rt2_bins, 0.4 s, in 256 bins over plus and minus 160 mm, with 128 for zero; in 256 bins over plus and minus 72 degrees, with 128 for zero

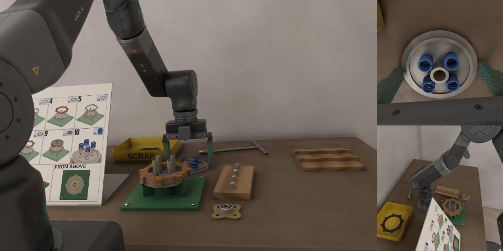R 610 -150 840, 0 0 -100, 2 -100 0, 110. Base. Camera -218 -307 1128, 96 17 -21, 16 -98 -8

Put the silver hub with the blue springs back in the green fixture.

0 128 128 126 128 128 128 51 128 128 128
